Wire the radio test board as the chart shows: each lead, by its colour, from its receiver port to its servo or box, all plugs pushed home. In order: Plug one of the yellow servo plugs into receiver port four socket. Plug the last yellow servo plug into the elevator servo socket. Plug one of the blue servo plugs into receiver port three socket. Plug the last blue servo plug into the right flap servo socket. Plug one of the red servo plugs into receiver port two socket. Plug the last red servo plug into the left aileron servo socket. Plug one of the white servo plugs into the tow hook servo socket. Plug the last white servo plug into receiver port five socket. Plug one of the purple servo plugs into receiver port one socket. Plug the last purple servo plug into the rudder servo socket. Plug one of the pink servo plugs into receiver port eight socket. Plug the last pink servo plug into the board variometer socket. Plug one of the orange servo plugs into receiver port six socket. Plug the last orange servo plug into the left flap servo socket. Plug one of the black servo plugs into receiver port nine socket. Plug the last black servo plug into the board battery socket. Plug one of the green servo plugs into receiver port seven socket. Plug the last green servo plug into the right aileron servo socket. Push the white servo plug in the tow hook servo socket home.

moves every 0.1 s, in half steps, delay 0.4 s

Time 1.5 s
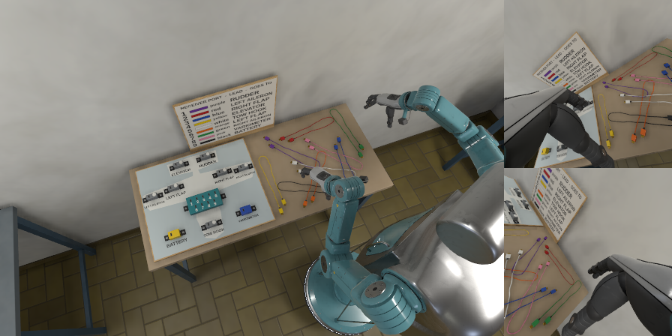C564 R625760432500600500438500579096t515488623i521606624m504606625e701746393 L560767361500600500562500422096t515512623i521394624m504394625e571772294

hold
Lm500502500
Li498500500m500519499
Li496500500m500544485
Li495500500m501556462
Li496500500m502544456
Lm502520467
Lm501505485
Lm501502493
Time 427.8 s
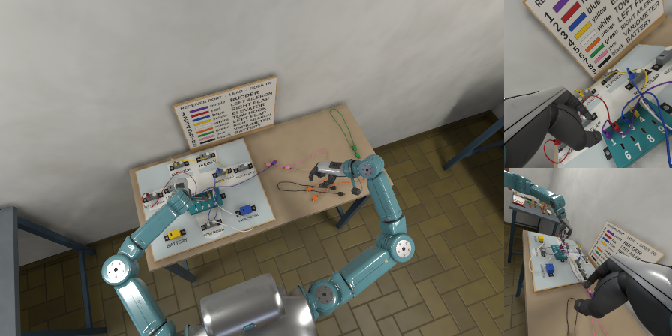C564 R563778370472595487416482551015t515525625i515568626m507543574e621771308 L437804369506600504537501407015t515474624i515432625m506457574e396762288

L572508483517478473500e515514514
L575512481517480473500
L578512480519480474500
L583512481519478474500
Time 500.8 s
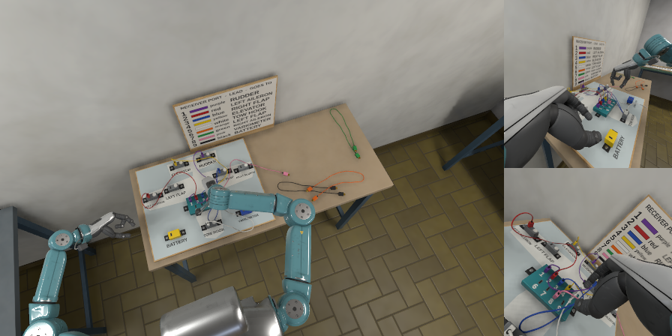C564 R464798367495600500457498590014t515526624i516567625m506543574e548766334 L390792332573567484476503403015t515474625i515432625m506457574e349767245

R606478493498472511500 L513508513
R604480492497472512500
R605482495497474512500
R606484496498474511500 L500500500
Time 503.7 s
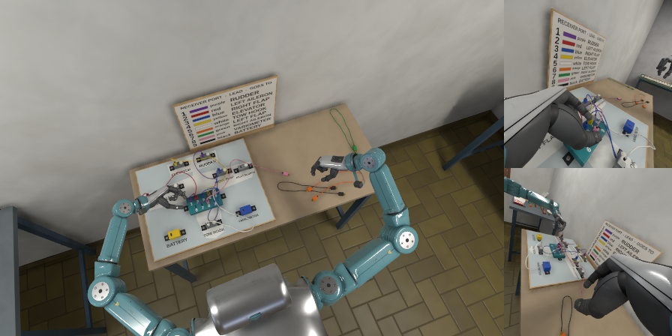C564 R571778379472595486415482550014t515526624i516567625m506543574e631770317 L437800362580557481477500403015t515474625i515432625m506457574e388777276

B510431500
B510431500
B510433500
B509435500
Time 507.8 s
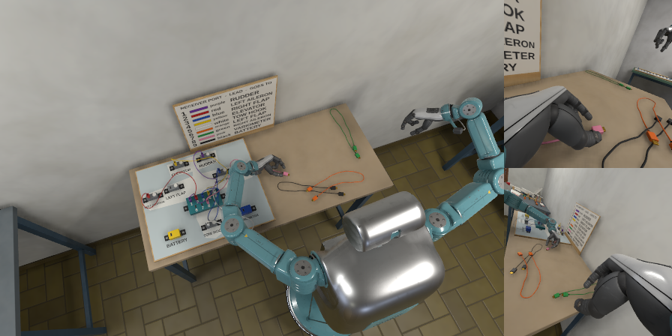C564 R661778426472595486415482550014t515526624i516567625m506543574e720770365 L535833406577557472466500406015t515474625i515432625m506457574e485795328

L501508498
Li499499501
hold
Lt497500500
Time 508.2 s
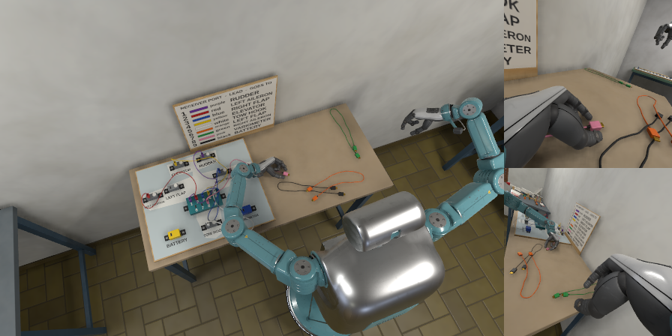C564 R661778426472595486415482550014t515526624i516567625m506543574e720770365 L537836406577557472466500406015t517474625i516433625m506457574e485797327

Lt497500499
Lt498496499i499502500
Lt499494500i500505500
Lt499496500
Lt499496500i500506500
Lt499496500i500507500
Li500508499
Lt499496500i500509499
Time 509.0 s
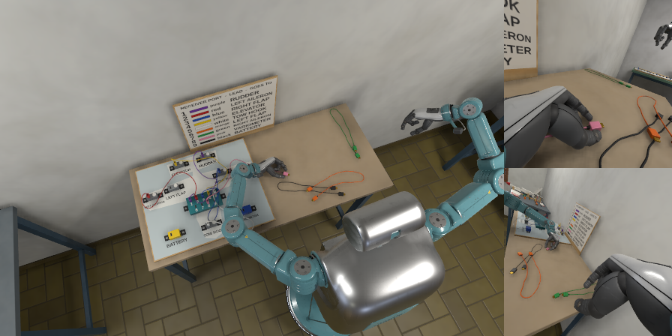C564 R661778426472595486415482550014t515526624i516567625m506543574e720770365 L537836406578557473466501406010t516471625i516435626m506457574e485797327

Lt499495500i501509499
Lt499495499i501507498
Lt500490497i502511496m500500497
Lt500486495i502515494
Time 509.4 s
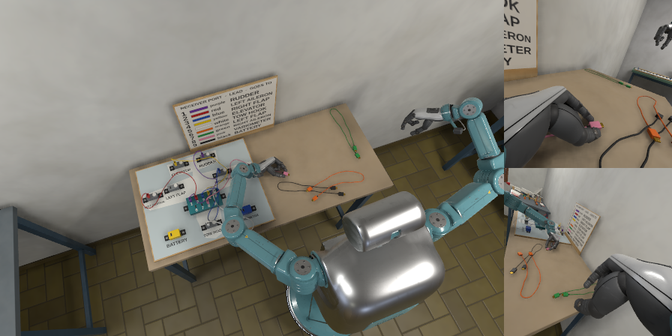C564 R661778426472595486415482550014t515526624i516567625m506543574e720770365 L537836406578557473466501406005t516468625i516439626m506457574e485797327

Lm500500497
Lt499486495i502516494m500500497
Lm500500497
hold
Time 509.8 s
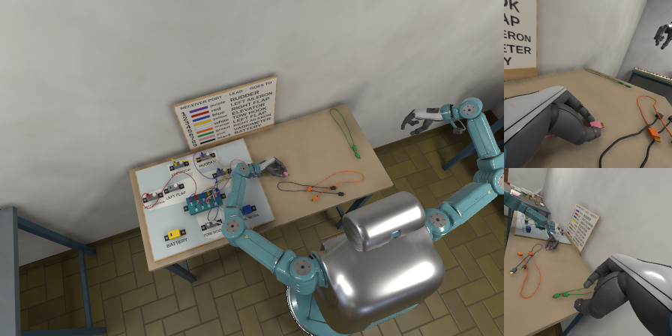C564 R661778426472595486415482550014t515526624i516567625m506543574e720770365 L537836406578557472466500406003t517467625i517441626m506456572e485797327

Lm500500497
hold
L501504498m500500497
L499486497
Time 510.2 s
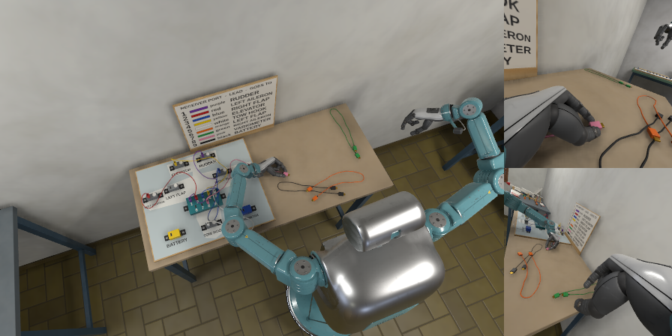C564 R661778426472595486415482550014t515526624i516567625m506543574e720770365 L537836406578557472466500406003t517467624i517441626m506456568e485797327

L495464497501500503500m500500497
L485440493502498508500t500488497i501513496
L477430488499496516500t501492498i501509497m500499498e467442477
L467432482500492523500e464432468
L459440479500490531500t501490497i501510497
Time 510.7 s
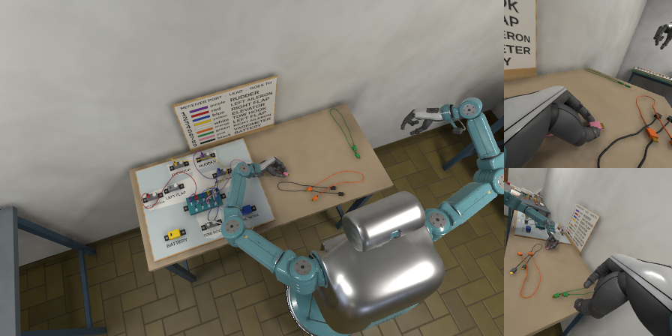C564 R661778426472595486415482550014t515526624i516567625m506543574e720770365 L536833406577557472466500406003t515467624i517442626m506456565e484795327

L454450476500490533500t501489497i501511497
L450460474499490535500t502487496i502513496
L450468474498488534500t502486496i502514495m500500499
L449472473499488532500t502485495i502516494
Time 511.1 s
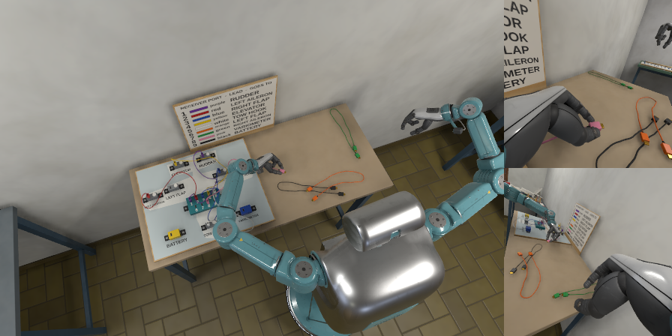C564 R661778426472595486415482550014t515526624i516567625m506543574e720770365 L529819402568570477472495404004t515467624i516441626m506455563e477782320

L449478473500490533500
L449482473499490535500t501487496i502514495
L447484472499490535500t501491498i501510497e491468469
L445486471499490535500t501493498i501508498m500500501e492472467
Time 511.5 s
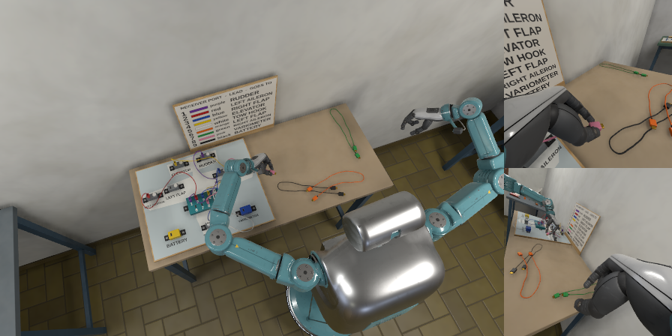C564 R661778426472595486415482550014t515526624i516567625m506543574e720770365 L518812397550585482483489402004t516467624i516442626m506455563e472772312

L445488471499490535500t501492498e494478468
L445488471499488535500m500500502e496480469
L444490470500488533500
L441492470499490532500
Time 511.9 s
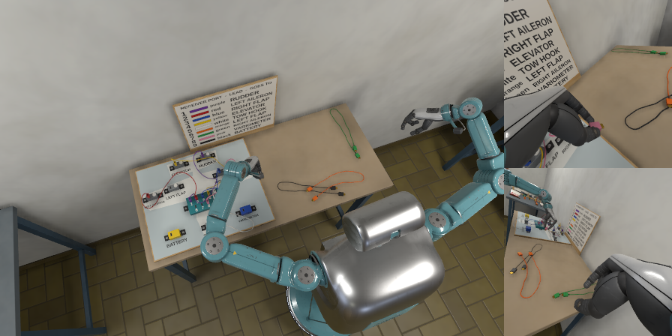C564 R661778426472595486415482550014t515526624i516567625m506543574e720770365 L505809391528595485493487401004t516468625i516441626m506455563e470765305

L441496470498490534500
L439494469499488535500
L438492466499490535500
L436492467499490535500
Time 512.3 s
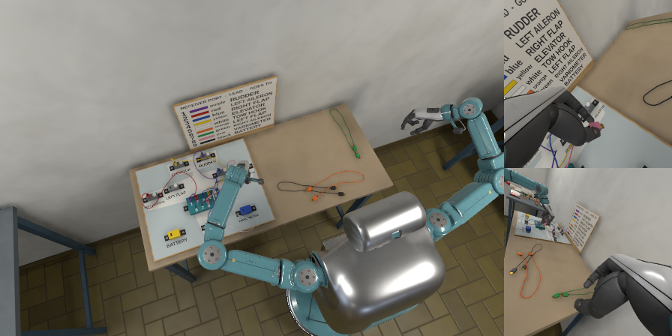C564 R661778426472595486415482550014t515526624i516567625m506543574e721769365 L492807385505599487505487401004t516468625i516441626m506455564e469763298

L434494466499488535500
L432492465499488535500
L428490464499490535500
L424488462499490535500
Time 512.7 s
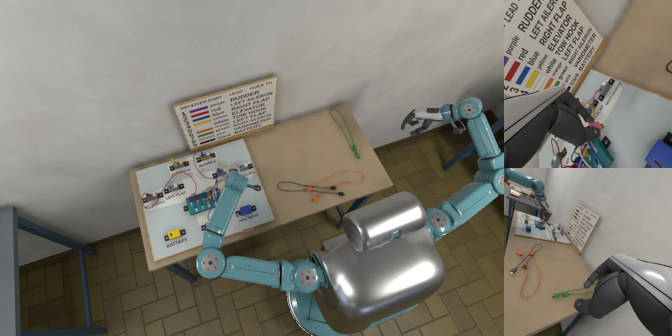C564 R661778426472595486415482550014t515526624i516567625m506543574e721769365 L479805379483598487515489402004t516468625i516441626m506455565e468762293

L419482459499490532500
L423478461499490528500
L451484477500494519500
hold
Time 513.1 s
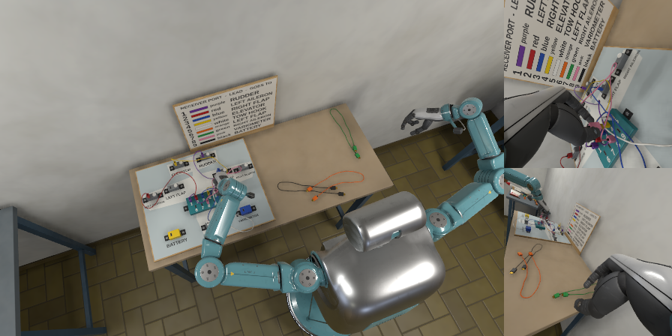C564 R661778426472595486415482550014t515526624i516567625m506543574e721769365 L461803370457589485526496404004t516468625i516441626m506455565e468765285

hold
L500502500
hold
L500500500
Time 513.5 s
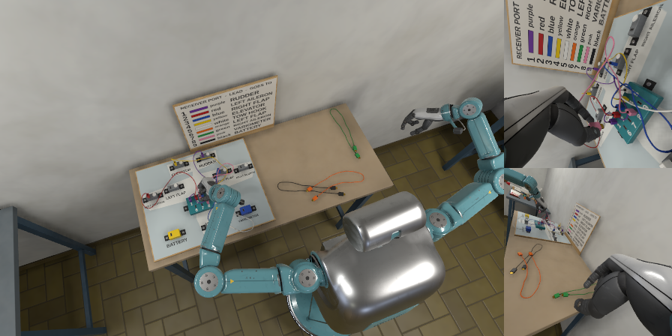C564 R661778426472595486415482550014t515526624i516567625m506543574e721769365 L449799365446582482531500405004t516468625i516441626m506455565e468766280

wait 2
B496493500
B489481500
B482468500
B477457500
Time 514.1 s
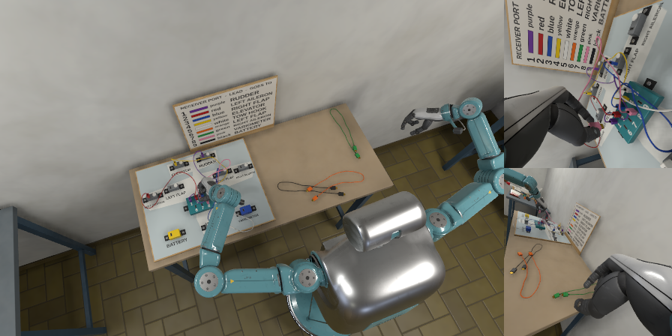C564 R661778426472595486415482550014t515526624i516567625m506543574e721769365 L450800365446582482531500405004t516468625i516441626m506455565e468766280

B475451500
B474451500
B475454500
B478461500
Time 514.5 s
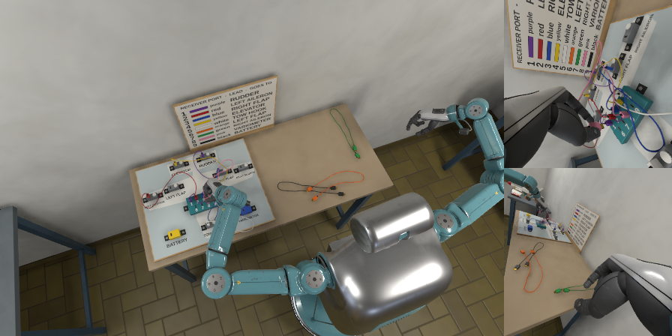C564 R669778425472595486415483550014t515526624i516567625m506543574e729769363 L458800364446582482531500405004t516468625i516441626m506455565e476766278

B484471500
B492484500
hold
hold
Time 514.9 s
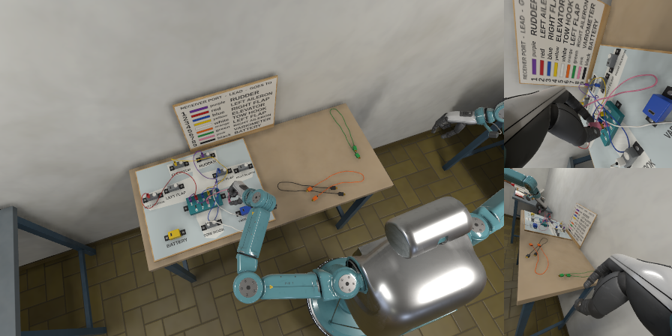C564 R696778421472595486415482550014t515526624i516567625m506543574e758769359 L485799360446582482531500405004t516468625i516441626m506455565e505766274

hold
hold
hold
hold
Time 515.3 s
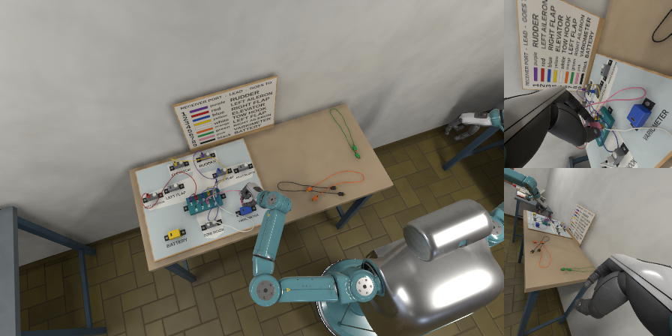C564 R703778420472595486415482550014t515526624i516567625m506543574e762769359 L492799359446582482531500405004t516468625i516441626m506455565e509766274

hold
L503538502
L505574503
L503580502
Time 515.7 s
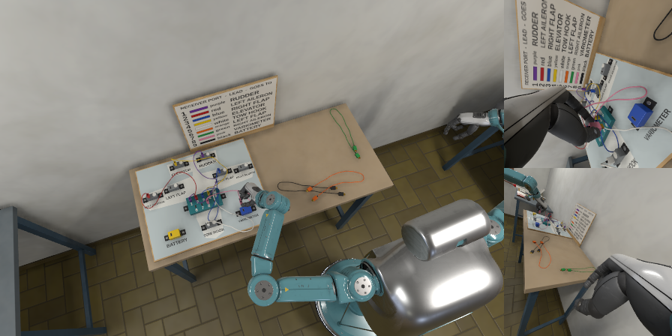C564 R702778420472595486415482550014t515526624i516567625m506543574e762769359 L491800359446582482531500405004t516468625i516441626m506455565e509766274

L503564502
L503548502
L502536501
L500520500
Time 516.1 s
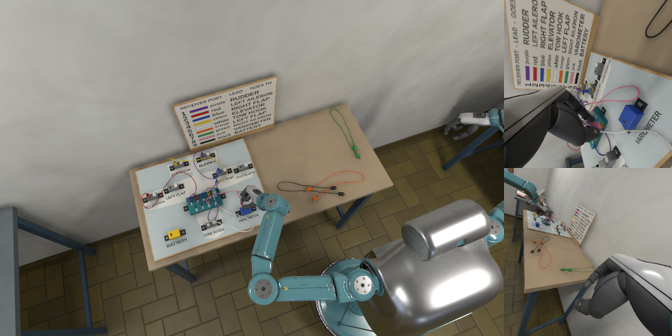C564 R702778420472595486415482550014t515526624i516567625m506543574e762769359 L492811359446582482531500405004t516468625i516441626m506455565e509769274

hold
hold
hold
hold
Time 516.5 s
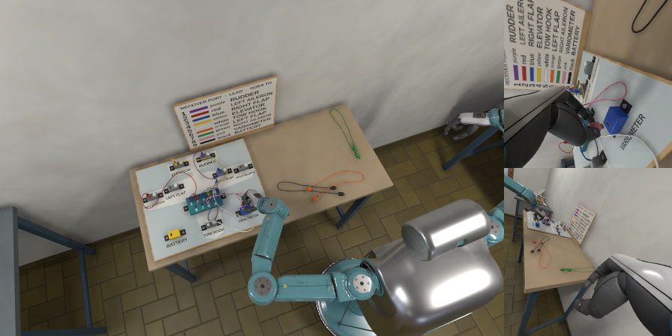C564 R702778420472595486415482550014t515526624i516567625m506543574e762769359 L492819360446582482531500405004t516468625i516441626m506455565e509770274

L501506498503506502500
L501512498508512503500
L501512498508508503500
L500510500502502501500
L499506502494498499500
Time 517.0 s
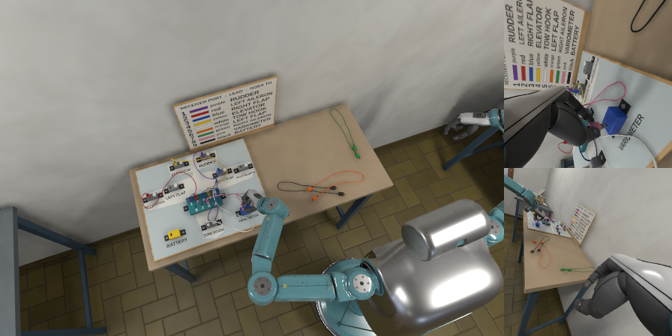C564 R702778420472595486415482550014t515526624i516567625m506543574e762769359 L492820360445582484529501404004t516468625i516441626m506455565e509771273

L499504502490496496500
L500504500503494502500
L501504498517494506500
L499504497516494505500t500491498i502511497
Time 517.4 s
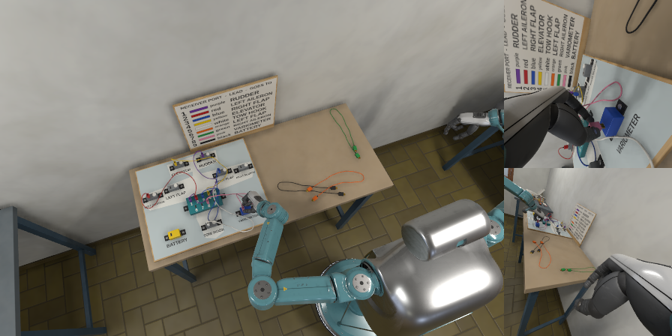C564 R702778420472595486415482550014t515526624i516567625m506543574e762769359 L492822360444582487526502404004t516467625i516441626m506455565e509771272

Lt501490497i502512496m500500499
L499506502494500499500t501488497i502513496
L500506500487502494500t502487496i502514495
Lt502485496i502515495m500500499
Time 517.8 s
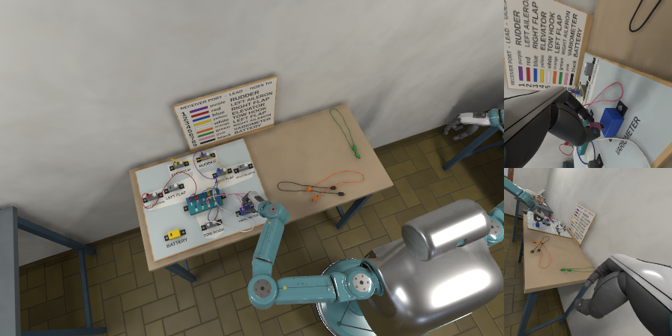C564 R702778420472595486415482550014t515526624i516567625m506543574e762769359 L493822360443582489530508405004t515467624i516441626m506455565e509772272

L498504499i503516494
hold
hold
L497506498499490497500t503481493i503519492
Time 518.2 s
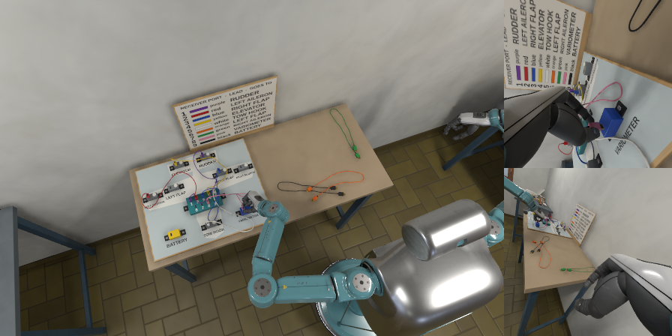C564 R702778420472595486415482550014t515526624i516567625m506543574e762769359 L493822360445582486530504405004t515467624i516442626m506455564e509772273

L497508498500482496500t503479493i503520492
L498508499507482500500
L499510497516484505500
L500510496515496507500
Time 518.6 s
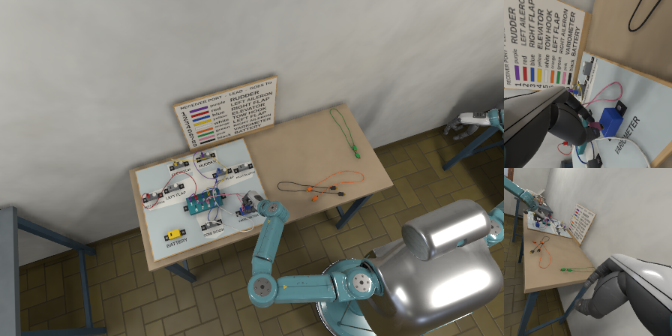C564 R702778420472595486415482550014t515526624i516567625m506543574e762769359 L492822360446583485533504406004t515467625i516442626m506455563e509771274

L500512496510510504500
L498512496497516498500t506480493
L497512498485518493500
L497512498485508493500
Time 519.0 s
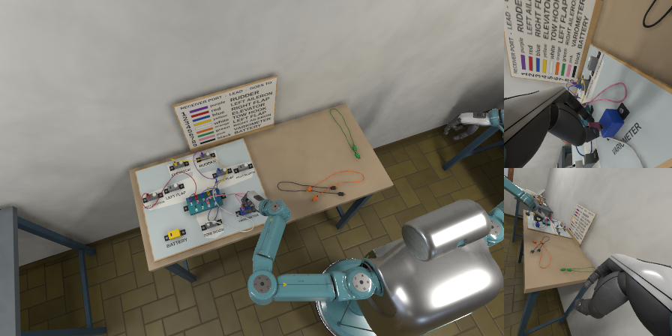C564 R703778420472595486415482550014t515526624i516567625m506543574e762769359 L493823360445583487541513410003t514467624i516442626m506455563e509772274

L495512497490496496500
L497512498504484500500
L498512496514480504500e499498509
L499512497508490503500
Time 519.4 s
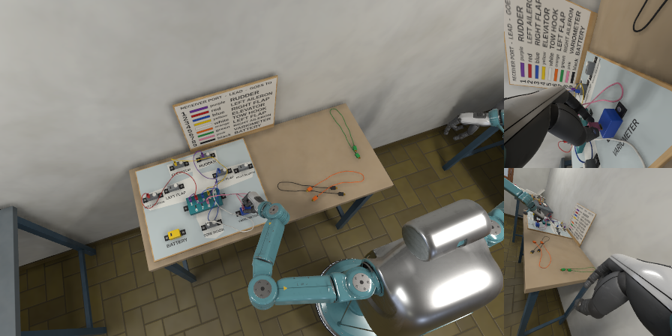C564 R703778420472595486415482550014t515526624i516567625m506543574e762769359 L493823360446583488532507406003t515467624i516442626m506455563e509772272

L497512498497502498500
L497508498490512496500
L497506498492516497500
L497504498494516499500
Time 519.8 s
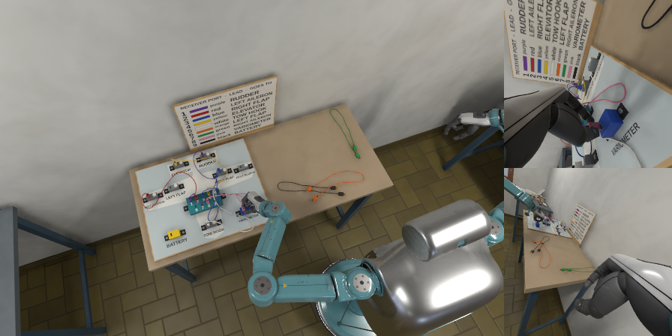C564 R703778420472595486415482550014t515526624i516567625m506543574e762769359 L493823360445583487541513410003t515467624i516442626m506455563e509772274

L497504498497512498500
L496504500
L498504499498502499500
hold
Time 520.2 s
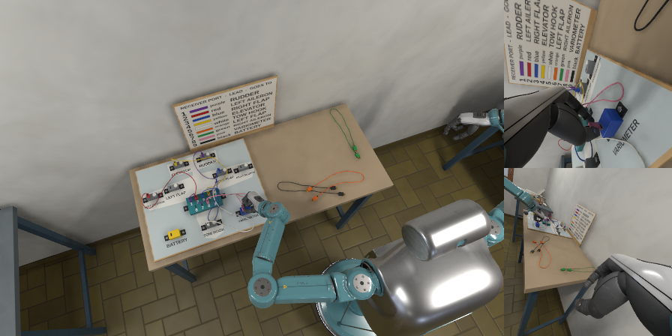C564 R702778420472595486415482550014t515526624i516567625m506543574e762769359 L493823360445583488532508405003t516467624i516442626m506455563e509771272

hold
L494506501494488494500
L492508502489476491500t504479492i504521491
L497510501501474498500
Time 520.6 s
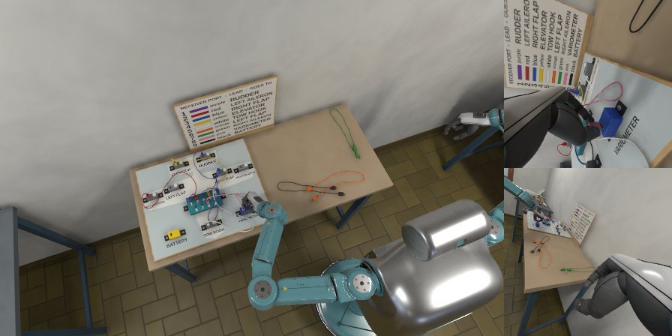C564 R702778420472595486415482550014t515526624i516567625m506543574e762769359 L492822360445583489529507405003t516467625i516442626m506455563e509771271

L501512498515478507500
L501514494516494508500
L501514494510512504500
L499514494495522497500
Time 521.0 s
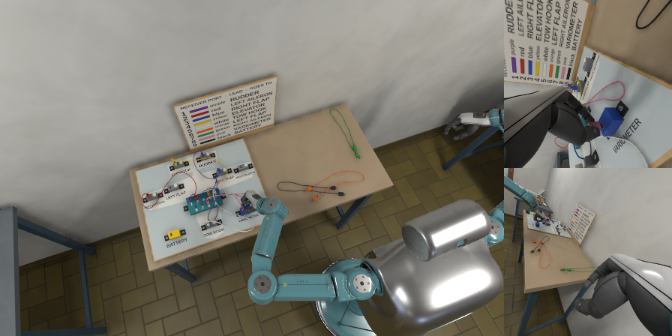C564 R703778420472595486415482550014t515526624i516567625m506543574e762769359 L492822360450584481539502408003t516466624i517442626m506455563e509771275

L496514495482522491500t503481493i501523490
L495516497482510491500
L495516497489496495500
L495514497500488500500
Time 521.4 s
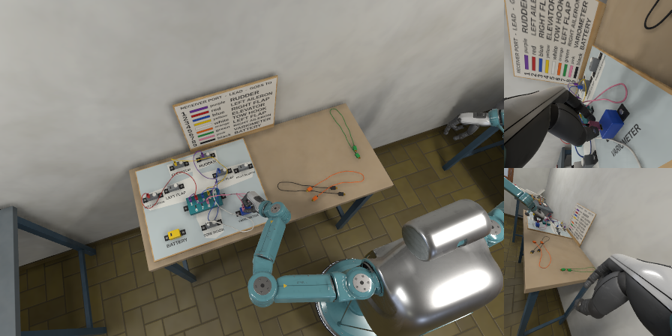C564 R703778420472595486415482550014t515526624i516567625m506543574e762769359 L493823360446584489537511408002t515465624i519441627m506455563e509772273

L498514496508484503500
L499514494511484505500
L498514496511486505500
L498512496502496501500
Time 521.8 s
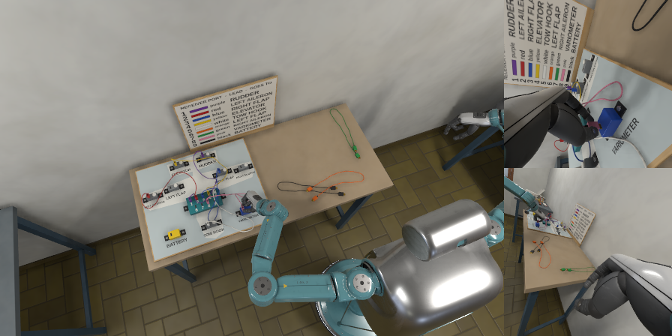C564 R703778420472595486415482550014t515526624i516567625m506543574e762769359 L492823360449584484537504407002t513465624i515441626m506455563e509771275

L498512496493506496500
L497508498489514495500
L498506496490520496500
L497504498493520496500
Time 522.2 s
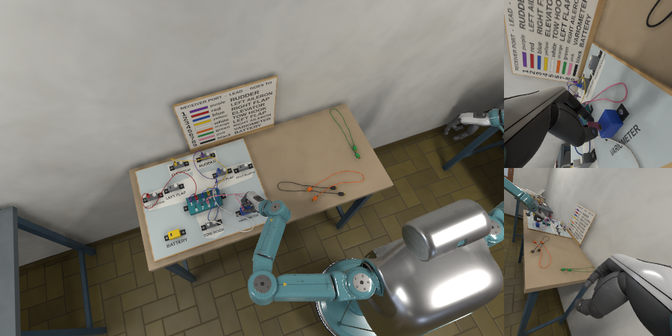C564 R703778420472595486415482550014t515526624i516567625m506543574e762769359 L492823360447584485544512411002t512465623i516441626m506455563e509772275

L497502498495514497500
hold
hold
hold
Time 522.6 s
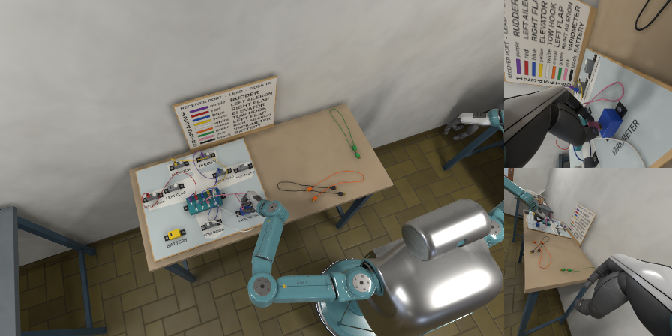C564 R702778420472595486415482550014t515526624i516567625m506543574e762769359 L492823360448584487532505406002t514465624i516441626m506455563e509772273

L499506497507494504500
L500506496514486508500t503479493
L503508495515482510500i504524491
L502510497511482509500
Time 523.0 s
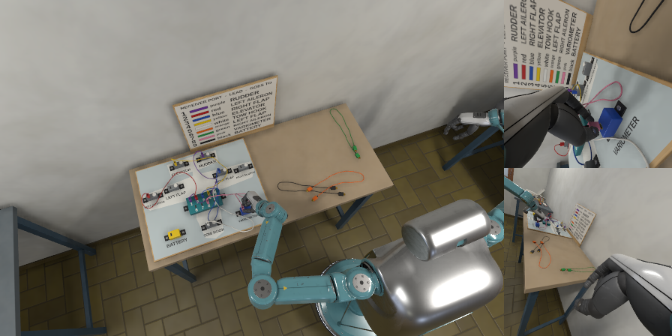C564 R702778420472595486415482550014t515526624i516567625m506543574e762769359 L492823360448584487530504405002t514465624i516441626m506455563e509772272

L501512498497480501500i504524490
L500512500482480491500e498490546
L499514497480494490500e499488528
L501514494487510494500
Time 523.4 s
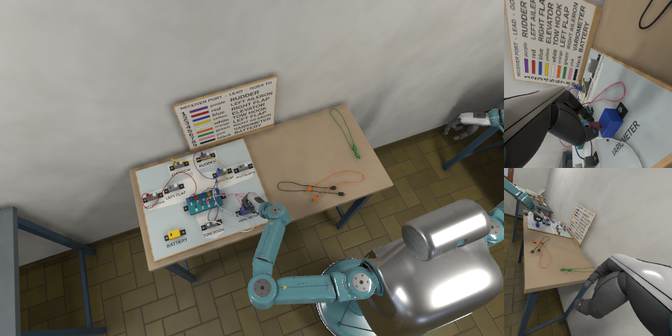C564 R703778420472595486415482550014t515526624i516567625m506543574e762769359 L493823359444582489540516410002t513465624i516441627m506455563e509773273

L500514488500516500500
L499516490510516504500
L499516490513514506500
L497516489513512506500
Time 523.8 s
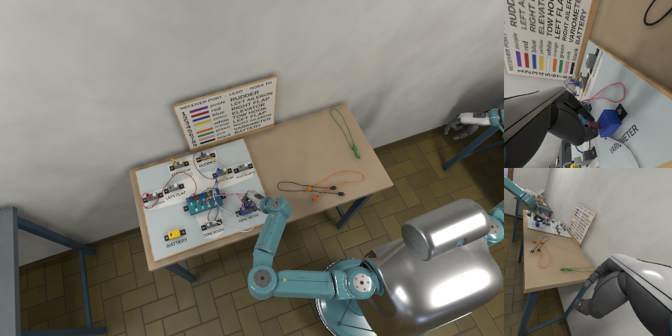C564 R703778420472595486415482550014t515526624i516567625m506543574e762769359 L493823360447582480544506410002t513465624i517440627m506455563e509771278

L496518491511504505500
L494518494506494501500t505480493
L495518497496486495500
L494516499486482492500
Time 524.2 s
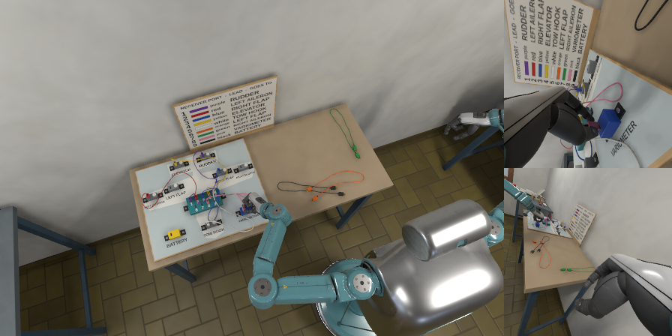C564 R703778420472595486415482550014t515526624i516567625m506543574e762769359 L493823359442581494533517407002t513465624i516440627m506455563e509772271

L494516499483480489500
L495516497484482492500
L497516493493494496500
L498516492502506501500t506480492
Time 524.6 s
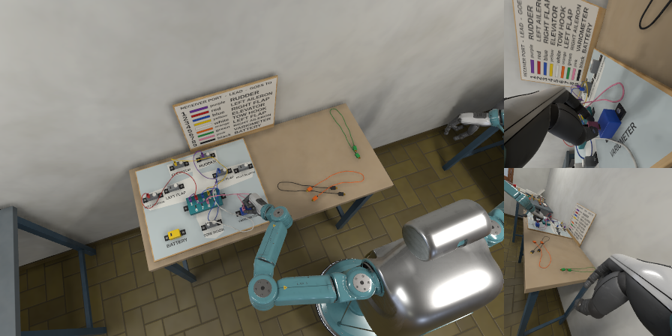C564 R703778420472595486415482550014t515526624i516567625m506543574e762769359 L493823359443582489540516410002t513465624i517440627m506455563e509772274

L498512492502518501500
L497508493497522498500
L496506495493520496500
L498506496494516499500
